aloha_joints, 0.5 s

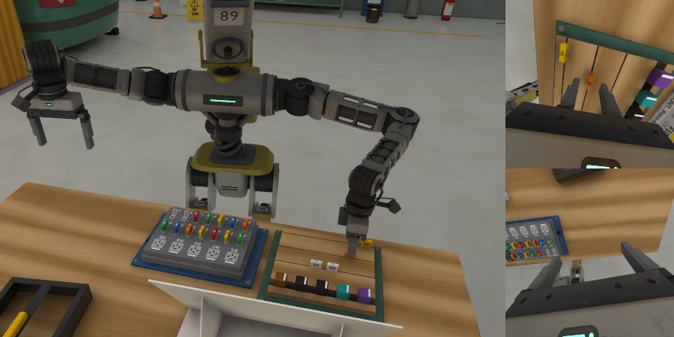R joints 128 62 -100 97 -69 111 -143, 400 -330 315, 0 0 -100, 0 -100 0, 110. L joints 66 76 -72 106 83 -86 113, 393 384 56, 0 0 -100, 99 -11 0, 37. Torso joints 427. Base. Camera 1177 208 790, -83 -9 -55, -12 99 1
[1.144, 1.333, -1.257, 1.858, 1.444, -1.502, 1.975, 0.34, 2.228, 1.081, -1.737, 1.686, -1.206, 1.943, -2.492, 1.00, 0.427, 0.000, 0.000, 0.000]

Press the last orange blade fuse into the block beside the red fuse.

[1.095, 1.321, -1.278, 1.838, 1.416, -1.437, 1.971, 0.00, 2.228, 1.080, -1.738, 1.685, -1.206, 1.943, -2.492, 1.00, 0.427, 0.000, 0.000, 0.000]
